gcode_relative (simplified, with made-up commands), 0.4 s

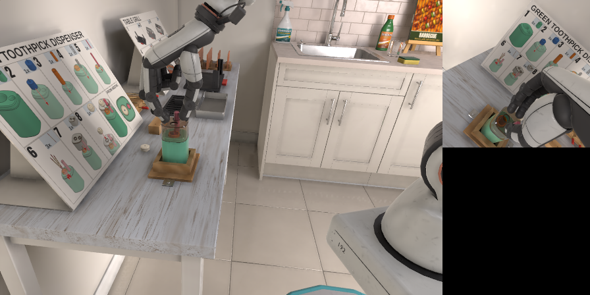R 464 -339 957, -4 3 -100, 98 -18 -4, 18, tips 21 46 176, 33 85 177, 9 86 177, -15 57 94, -30 55 85. Camera 544 266 1208, -27 -84 -48, -96 27 6

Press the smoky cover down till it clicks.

G91 G1 X-0.7 Y1.5 Z-16.7 A0.0 B0.0 C0.0 S21.1
M100 (index) 0.2 2.1 0.9
M100 (middle) 0.0 0.3 1.0
